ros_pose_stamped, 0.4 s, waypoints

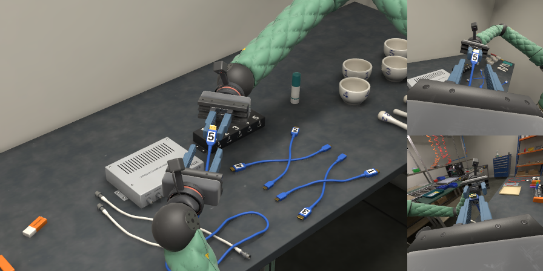R 709 2 1058, 1 100 -4, 100 -1 2, 19. L 709 72 1053, -1 -100 9, -100 1 -2, 46. Camera 427 1157 1875, 21 -80 -57, -97 -25 -1
right_pose: {position: {x: 0.7091, y: 0.0016, z: 1.0582}, orientation: {x: -0.509, y: -0.510, z: -0.498, w: 0.483}}
right_gripper: {position: 0.0189}
left_pose: {position: {x: 0.7091, y: 0.0718, z: 1.0531}, orientation: {x: 0.469, y: -0.484, z: 0.523, w: 0.522}}
left_gripper: {position: 0.0456}

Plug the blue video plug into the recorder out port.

right_pose: {position: {x: 0.7092, y: 0.0011, z: 1.0584}, orientation: {x: -0.509, y: -0.510, z: -0.498, w: 0.483}}
right_gripper: {position: 0.0005}
left_pose: {position: {x: 0.7106, y: 0.0265, z: 1.0546}, orientation: {x: 0.468, y: -0.489, z: 0.523, w: 0.519}}
